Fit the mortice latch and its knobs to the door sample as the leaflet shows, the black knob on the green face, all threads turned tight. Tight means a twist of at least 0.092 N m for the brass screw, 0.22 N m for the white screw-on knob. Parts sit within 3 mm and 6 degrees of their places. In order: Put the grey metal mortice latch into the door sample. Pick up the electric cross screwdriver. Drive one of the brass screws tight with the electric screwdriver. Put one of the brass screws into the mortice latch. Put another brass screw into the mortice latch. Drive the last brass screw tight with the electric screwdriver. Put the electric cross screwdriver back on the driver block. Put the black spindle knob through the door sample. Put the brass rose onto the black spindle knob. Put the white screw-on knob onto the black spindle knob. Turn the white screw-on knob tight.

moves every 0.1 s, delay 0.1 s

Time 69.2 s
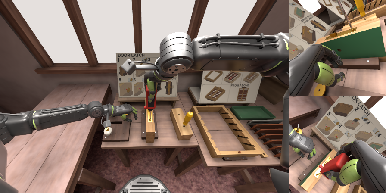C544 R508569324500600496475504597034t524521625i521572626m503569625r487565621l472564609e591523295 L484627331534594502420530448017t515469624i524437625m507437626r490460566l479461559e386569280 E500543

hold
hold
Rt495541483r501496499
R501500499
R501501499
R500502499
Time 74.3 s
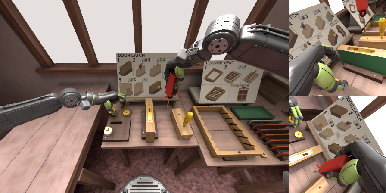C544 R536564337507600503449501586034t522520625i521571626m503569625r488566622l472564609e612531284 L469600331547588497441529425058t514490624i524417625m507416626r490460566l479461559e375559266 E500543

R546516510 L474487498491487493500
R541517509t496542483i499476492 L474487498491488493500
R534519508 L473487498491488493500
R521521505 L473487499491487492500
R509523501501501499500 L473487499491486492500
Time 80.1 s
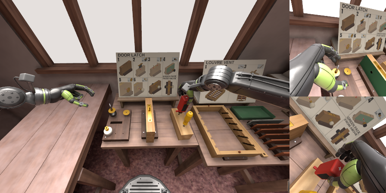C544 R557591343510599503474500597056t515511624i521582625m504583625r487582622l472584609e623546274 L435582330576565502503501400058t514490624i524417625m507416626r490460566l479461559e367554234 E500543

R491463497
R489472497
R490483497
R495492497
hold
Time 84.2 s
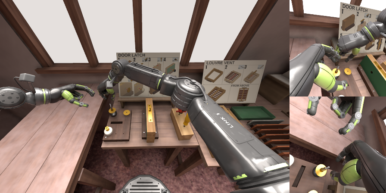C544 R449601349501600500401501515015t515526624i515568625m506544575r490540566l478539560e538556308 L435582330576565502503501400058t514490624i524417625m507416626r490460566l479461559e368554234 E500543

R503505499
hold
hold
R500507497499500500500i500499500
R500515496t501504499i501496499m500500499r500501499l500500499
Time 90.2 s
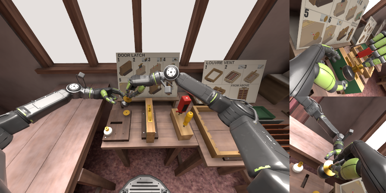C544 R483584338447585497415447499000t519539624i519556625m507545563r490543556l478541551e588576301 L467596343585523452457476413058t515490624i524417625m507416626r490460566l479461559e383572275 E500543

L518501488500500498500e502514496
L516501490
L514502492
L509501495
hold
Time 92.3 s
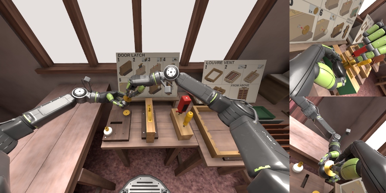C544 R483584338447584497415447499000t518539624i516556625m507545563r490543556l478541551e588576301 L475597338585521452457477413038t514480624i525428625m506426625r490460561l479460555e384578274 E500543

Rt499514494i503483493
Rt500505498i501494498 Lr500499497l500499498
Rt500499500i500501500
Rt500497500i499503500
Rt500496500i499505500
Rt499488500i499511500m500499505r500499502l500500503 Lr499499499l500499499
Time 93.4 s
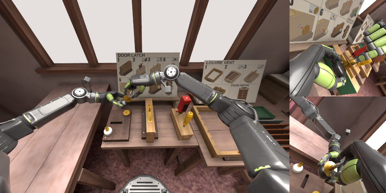C544 R483583338447584497416446499014t516526624i515568626m507543573r490541561l479540556e588576301 L475597338585521452457477413038t514480624i524427626m506426625r490458556l478459551e384578274 E500543

R505491499t500485500i500515500m499501505
R508482499 L501500499
R510477499502502498500m500500499r500501501l501500501e508482501 L498506498
R509480499504504496500m501498497r500501501e509478501 L492512498
R504491500508506494500m501498496r500501501 L481512500
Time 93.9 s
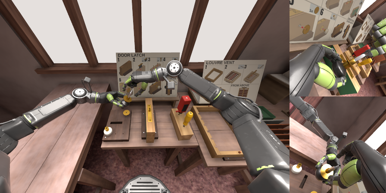C544 R485578338447585498415447499034t515513624i515581626m506545580r490539565l478540558e590572301 L475598338585521452457477413038t515480624i524427626m506426625r490457556l478459551e384578274 E500543

R497505500511508492500m500500496l500499501 L471509502
R493511500511509491500 L463502503
R492512499511509490500 L458496504
R492513499512509490500 L456493505
R492513499512509491500 L457493505
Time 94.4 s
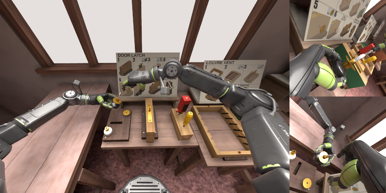C544 R485580340463590522408462504037t515511624i515582626m506544574r490540566l478539560e592561302 L457602340585521452457478413038t515480624i524427626m506426625r490457556l478459551e381578269 E500543

R493514500512509491500 L461493504
R493514500512509490500 L466494504
R492514500512509490500 L474495503
R492514501512509490500e479498508 L484496501e502500503
R493515501512509490500 L493497500t501475493i498512497
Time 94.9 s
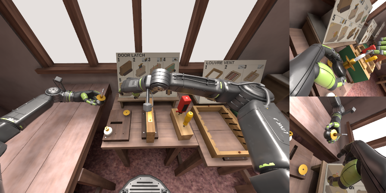C544 R481587342484588544404476513037t515511624i515582626m506544574r490540566l478539560e586557305 L438600343585521453457478413038t515480624i524427626m506426625r490457556l478459551e381577269 E500543

R493514501512509491500
R492515501512509491500
R492514502512509490500
R492515502512509490500
R492516502512509490500
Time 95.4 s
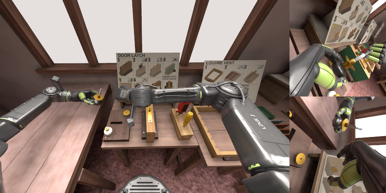C544 R477596344512575565404491528037t515511624i515582626m506544574r490540566l478539560e571559309 L435599343585521452457478413038t515480624i524427625m506426625r490457556l478459551e381577269 E500543

R492518502512509490500
R493521502512509491500e465507501
R493526502510508493500
R493530503508506494500e473526495
R495532502505503496500e484537492
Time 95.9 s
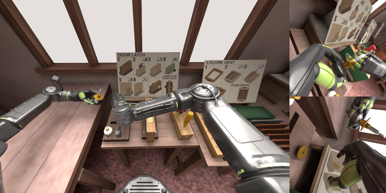C544 R473606346535555575410499543037t515511624i515582626m506544574r490540566l478539560e553563310 L435599343585521452456478413038t515480624i524427625m506426625r490457556l478459551e381577269 E500543

R497533501503501498500e492542489
R498532501e496542487
R497530501e497539486
R498525501500500500500e498533486
R499516500e499524488
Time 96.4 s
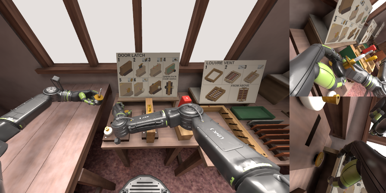C544 R471625348540550577411501546037t515511624i515582626m506544574r490540566l478539560e549585304 L435599343585521452457478413038t515480624i524427625m506426625r490457556l478459551e381577269 E500543

R500508499e499516492
R501503500e500510495
hold
hold
hold
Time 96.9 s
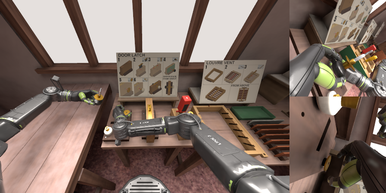C544 R470630349540550577411501546037t515511624i515582626m506544574r490540566l478539560e549593300 L435599343585521452457478413038t515480624i524427625m506426625r490457556l478459551e381577269 E500543

hold
R501499498e497486507
Re493472513
R501499499e490465514
Re488464512
R501499499e485466509
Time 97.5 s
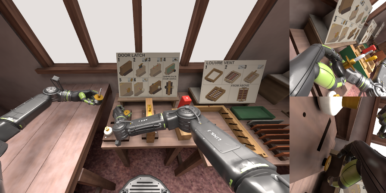C544 R470630348540550577411501546037t515511624i515582626m506544574r490540566l478539560e547583305 L435599343585521452457478413038t515480624i524427625m506426625r490457556l478459551e381577269 E500543

R502499498499500500500e484465507
R502499498e481466504
R502499499e481471501
Re490484500
hold
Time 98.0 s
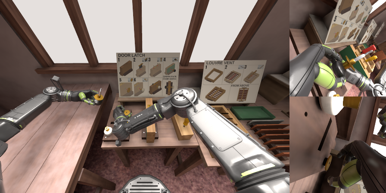C544 R471630348540550577411501545037t515511624i515582626m506544574r490540566l478539560e539565308 L435599343585521452457478413038t515480624i524427625m506426625r490457556l478459551e381577269 E500543

hold
R501498499500501500500
hold
R500502500
R499508502502501501500e499517497
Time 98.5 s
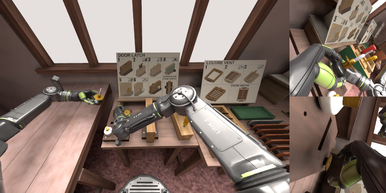C544 R471630348540550577411501546037t515511624i515582626m506544574r490540566l478539560e538564308 L435599343585521452457478413038t515480624i524427625m506426625r490457556l478459551e381577269 E500543

R500512502e501526496
R501512501e503520497
R501508500e501512498
R501503499e499508498 Lt500475493
Re499503499
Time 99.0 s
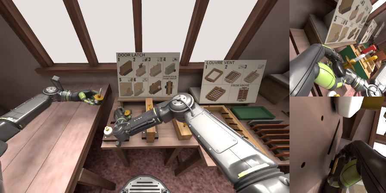C544 R470636349541549577412500547037t515511624i515582626m506544574r490540566l478539560e539572306 L435599343585521452457478413038t515480624i524427625m506426625r490457556l478459551e381577269 E500543

hold
Rt500505500i500495500
hold
Ri500495500
Rt500504500i500495500
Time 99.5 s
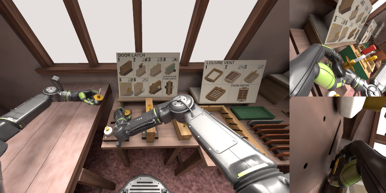C544 R470636350541549577412500547032t515514624i515579626m506544574r490540566l478539560e539573306 L435599343585521452457478413038t513480624i524428625m506426625r490457556l478459551e381577269 E500543

Rt500504500i500495500 Lt503475493
Ri499500500
Rt500504500
Rt500504500
Rt499504500
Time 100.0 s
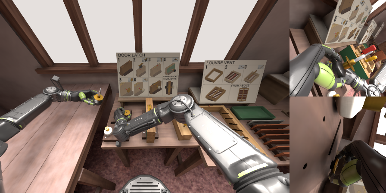C544 R470636350541549577412500547026t516519624i515578626m506544574r490540566l478539560e539573306 L435599343585521452457478413038t513480624i524428625m506426625r490457556l478459551e381577269 E500543

Rt500501500i501496500
Rt500504499i501491499m500500498r500500498l500501498
Rt500505499i501490499m500500497r500500497l501500497
Rt500507499
Rm500500497r500500497l501501497
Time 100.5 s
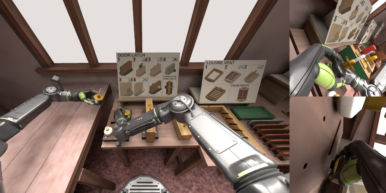C544 R470636350541549577412500547024t515521624i515576626m506544572r490540564l478539558e539573306 L435599343585521452457478413038t513480624i524428625m506426625r490457556l478459551e381577269 E500543

Rm500500497r500500497l501501498
Rm500500497l500500498
Rm500500497r500500497l500500498
R501496499 Lt504475494i498512497
R501490499t501507499m501500497r500501498l500501498e504504500
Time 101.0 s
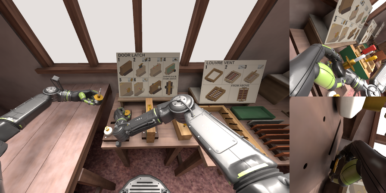C544 R470636350541549577412500547024t515521624i515576626m506544568r490540560l479540555e539573306 L435599343585521452457478413038t513480624i524428625m506426625r490457556l478459551e381577269 E500543

R502481499499501501500e511506501
R503473497497503503500e513507501
R504464496495506504500m500500499r500501499l500501499e513506501
R505454496493508505500e511506500
R508453496491510507500e507496502
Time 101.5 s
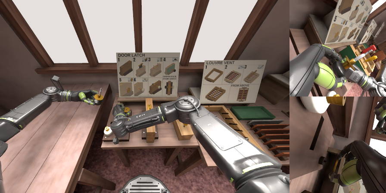C544 R471625349543554572414499551024t516521624i515576626m507544565r490541558l478541553e545575307 L435599343585521452457478413038t515480624i523428625m506426625r490457556l478459551e381577269 E500543

R512460496490511507500e505487504
R514469497490511507500e506487504 Lt501474493m501513496
R516476497489511508500
R517482497489511508500 L504498498501500503500
R518486498489512507500 L510500497502499509500
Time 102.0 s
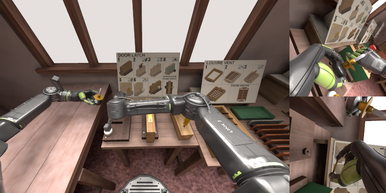C544 R478606346546573551426499568024t516521624i515576626m507544565r490542558l478541552e551571309 L435599343585521452457478413038t515480624i523428625m507426625r490457556l478459551e381577269 E500543

R519488498488512507500 L514501496503498515500
R519488498488512508500 L516501496503498517500
R520488498488512508500 L516501496503498517500
R520488498488511508500e513494501 L517502496504498518500
R519489499489511508500e516483503 L517502496504498518500
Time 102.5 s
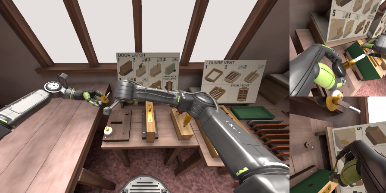C544 R487600344542588522443507582024t516521624i515576626m507544565r490542558l478541552e557571309 L442601342578544456466472411038t514480624i524428625m507426625r490457556l478459551e378572267 E500543

R520488498489512508500e518477503 L518502496504498517500
R520489498488512507500e518477502 L518503496503498517500
R520488498488512508500e520480500 L518502496503498517500
R520489498488512508500e519491498 L518502496503498517500
R519490498488511508500e514498498 L518501497504498517500
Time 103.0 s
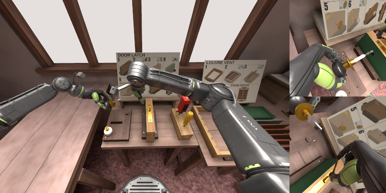C544 R497595342529595493460519590024t516521624i515576626m507544565r490542558l478541552e568561310 L450605340560570462479468408038t514480624i524428625m507426625r490457556l478459551e378566268 E500543

R518495498488511508500 L518503496504498518500
R518497499488512508500 L518504496503498518500e511491520
R517498500488512508500 L519503496503497517500e514493522
R516502500488511507500 L520506496503497516500e517498523
R515505500488511507500 L523511497504498515500e521499526
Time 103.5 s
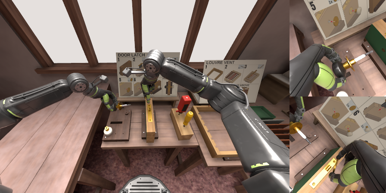C544 R506593341509594467476535591024t516521624i515576626m507544565r490542558l478541552e576563308 L459608339534589469494470405038t514480624i524428625m507426625r490457556l478459551e383562278 E500543

R514507500488512508500 L525517498503499512500
R514507500488512508500 L526523498502499508500
R514506500488512508500 L526526499502499504500
R514508499488512507500 L522525499
R514508499489511507500 L516519499
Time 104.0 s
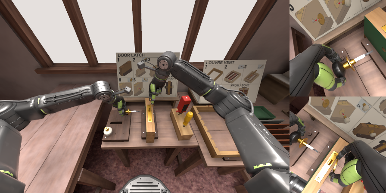C544 R512596340486583446490553584024t516521624i515576626m507544565r490542558l478541552e582569305 L471619338517595475502474403038t514480624i524428625m507426625r490457556l478459551e394565290 E500543

R514507499489511508500 L509511499
R513508499488512508500 L504504499
R513512499489511507500 L501500499
R514518499490510506500
R513526500492508505500
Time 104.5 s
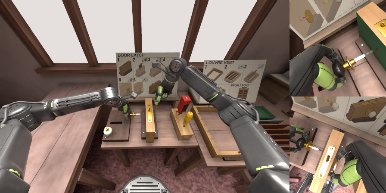C544 R518601340462566435498569572024t516521624i515576626m507544565r490542558l478541552e589577300 L475626338517595475503474403038t514480624i524428625m507426625r490457556l478459551e398569292 E500543

R510534500
R507536500
R505531500
R503523499
R501517499
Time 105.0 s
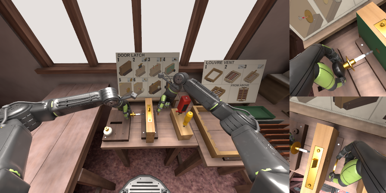C544 R523619340454559434500575567024t516521624i515576626m507544565r490542558l478541552e592585295 L475626338517595475502474403038t514480624i524428625m507426625r490457556l478459551e397569292 E500543

R500512499
R500506499
hold
hold
hold
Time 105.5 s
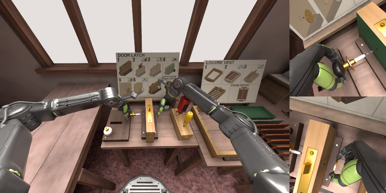C544 R524625341454559434500574567024t516521624i515576626m507544565r490542558l478541552e592588294 L475626338517595475502474403038t514480624i524428625m507426625r490457556l478459551e397569292 E500543

hold
hold
R499499499 L500498499
L499498499
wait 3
L505500499496501499500
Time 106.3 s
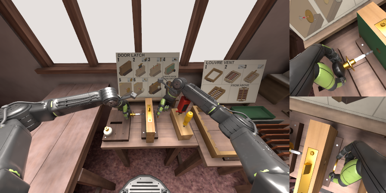C544 R523625341454560434500574567024t516521624i515576626m507544565r490542558l478541552e591588294 L475626338517595475502474403038t514480624i524428625m507426625r490457556l478459551e397569292 E500543

L509501499493503498500
L513500499
L515499499498501499500
L513499499t503474493
L509499499
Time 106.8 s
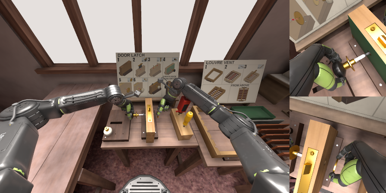C544 R523625341454560434500574567024t516521624i515576626m507544565r490542558l478541552e591588294 L480626338518593468499468405038t514480624i524428625m507426625r490457556l478459551e401570295 E500543

L505498499
hold
hold
L500499499
L498499499e499497500
L495499499e495495498
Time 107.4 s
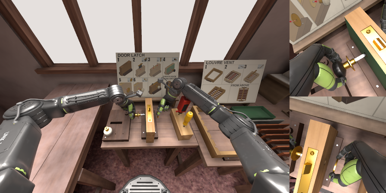C544 R523625341454560434500574567024t516521624i515576626m507544565r490542558l478541552e591588294 L483626338518593468499467405038t515480624i524428625m507426625r490457556l478459551e403570296 E500543

L492498499e495498497
L492498499
L494498499
hold
L499499499
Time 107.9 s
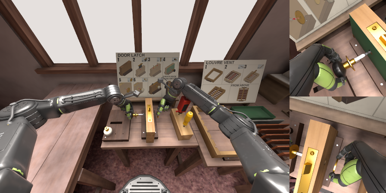C544 R523625341454560434500574567024t516521624i515576626m507544565r490542558l478541552e591588294 L479626338519593468499467405038t515480624i524428625m507426625r490457556l478459551e401569295 E500543

hold
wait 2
L504500499497501500500
L508500500495502500500
L509499500
L507499500499501500500t501474493m499513497
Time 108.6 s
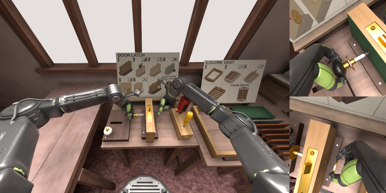C544 R523625341454560434500574567024t516521624i515576626m507544565r490542558l478541552e591588294 L481627338518591464498464407038t515480624i524428625m507426625r490457556l478459551e403569296 E500543

L504499499
hold
hold
hold
L496498499
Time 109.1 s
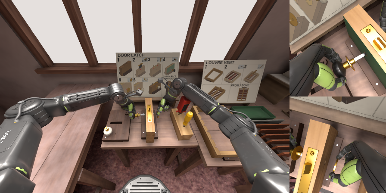C544 R523625341454560434500574567024t516521624i515576626m507544565r490542558l478541552e591588294 L483627338518591463497463407038t515480624i523428625m506426626r490457556l478459551e404570297 E500543

L493498499
L492499499
L493499499
L495498499
Lt500474493m501513496
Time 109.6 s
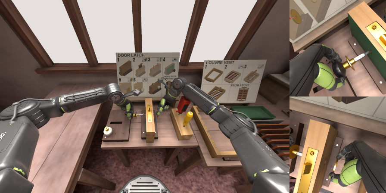C544 R523625341454560434500574567024t516521624i515576626m507544565r490542558l478541552e591588294 L480627338518591463497463407038t515480624i523428625m506426626r490457556l478459551e402569295 E500543

hold
hold
L502499500494500501500
L504498501490500501500
L506497501491500500500
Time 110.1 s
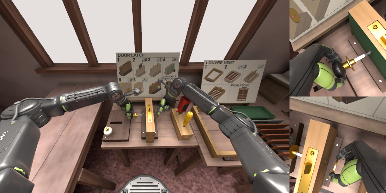C544 R523625341454560434500574567024t516521624i515576626m507544565r490542558l478541552e591588294 L480626338517589457497457410038t514480624i524428625m507426626r490457556l478459551e403569296 E500543

L506498500494500500500
L506498499
R500498498 L506498499
hold
hold
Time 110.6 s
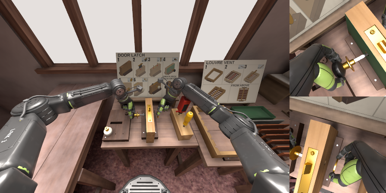C544 R523625340454560434500574567024t516521624i515576626m507544565r490542558l478541552e592588294 L482626338517586451497451413038t513480624i523428625m506426626r490457556l478459551e408569299 E500543

hold
L500499498t504475494
L496499498
L493499499
L493499499
L495499499
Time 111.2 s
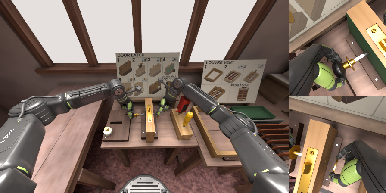C544 R523625340454560434500574567024t516521624i515576626m507544565r490542558l478541552e591588294 L481626338517586451497451413038t515480624i524428625m507426626r490457556l478459551e406569298 E500543

hold
hold
hold
L501498497506500501500
L503498496512501501500e494496497
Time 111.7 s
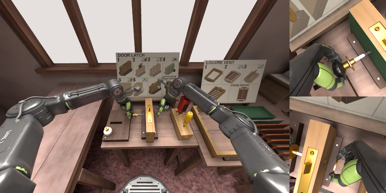C544 R523625340454560434500574567024t516521624i515576626m507544565r490542558l478541552e591588294 L479626338517586451497451413038t515480624i524428625m507426626r490457556l478459551e405569297 E500543

L505497496513501500500
L505497496510500500500
L506499498506500500500
L506499499
L504499499
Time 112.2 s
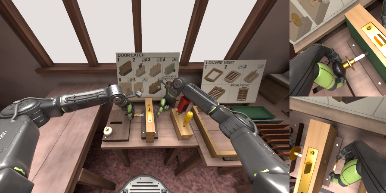C544 R523625340454560434500574567024t516521624i515576626m507544565r490542558l478541552e592588294 L482626338516593468497468405038t515480624i524428625m507426626r490457556l478459551e403569296 E500543

hold
hold
hold
L500498498
L496497498
L493497499
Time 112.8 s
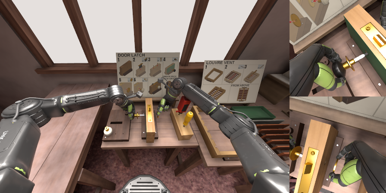C544 R523625340454560434500574567024t516521624i515576626m507544565r490542558l478541552e592588294 L482626338516593468497468405038t514480624i523428625m507426626r490457556l478459551e403569296 E500543

L493498499
L495498499
hold
hold
hold
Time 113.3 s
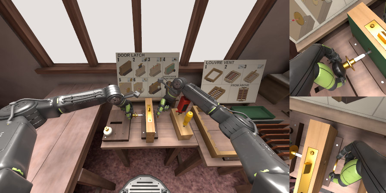C544 R523625340454560434500574567024t516521624i515576626m507544565r490542558l478541552e592588294 L479626337516593468497468405038t515480624i524428625m507426626r490457556l478459551e401568295 E500543

L504498499500499500500
L508498500
L509498500
L507498499
L504499499
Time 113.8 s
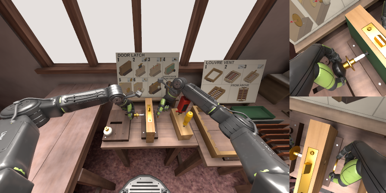C544 R523625340454560434500574567024t516521624i515576626m507544565r490542558l478541552e591588294 L481626338516593468497468405038t515480624i524428625m507426626r490457556l478459551e403569296 E500543

L504498499500500500500
hold
hold
hold
L500498498
